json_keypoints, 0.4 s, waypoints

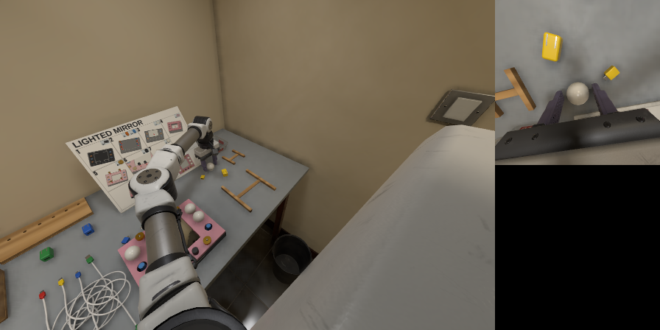R 855 -301 26, 1 0 -100, -20 98 0, 54. Base. Head -38 40. Camera 237 -52 575, 60 -47 -65, -62 -79 0
{"arm": {"points": [854.6, -301.2, 145.6, 862.8, -337.1, 25.6, 847.7, -265.1, 25.6]}, "base": [0.0, 0.0, 0.000], "head": [-0.665, 0.706]}

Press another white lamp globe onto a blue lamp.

{"arm": {"points": [854.5, -301.0, 142.8, 860.3, -325.6, 22.8, 850.0, -276.1, 22.8]}}
